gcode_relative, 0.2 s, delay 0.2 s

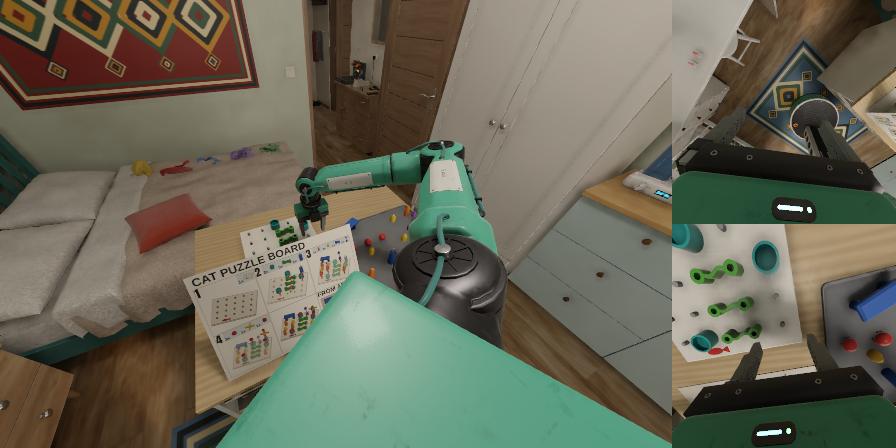R 513 -509 108, 1 1 -100, -53 -85 -1, 66. L 518 460 447, 0 0 -100, 0 -100 0, 110. Base. Head -55 43. Camera 102 -68 696, 42 -60 -68, -82 -57 0

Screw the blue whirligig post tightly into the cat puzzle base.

T1 G91 G1 X-38.7 Y-35.6 Z7.3 A-0.2 B0.3 C-1.3 S35.7
